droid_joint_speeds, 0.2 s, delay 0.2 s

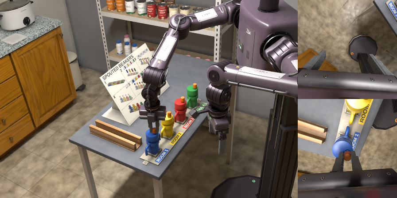R joints 89 -6 -115 56 -68 12 -97, 540 35 156, 0 0 -100, -95 32 0, 18. L joints 144 75 -143 133 -82 9 143, 341 312 299, 0 0 -100, 0 -100 0, 110. Torso joints 895. Base. Camera 647 1243 1183, -6 -81 -58, -99 13 -8

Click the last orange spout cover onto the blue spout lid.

[-0.02, -0.02, -0.02, -0.04, 0.01, 0.01, -0.02, 0.92, -0.01, -0.01, 0.00, -0.01, 0.01, 0.00, -0.01, 0.00, -0.001, 0.000, 0.000, 0.00]
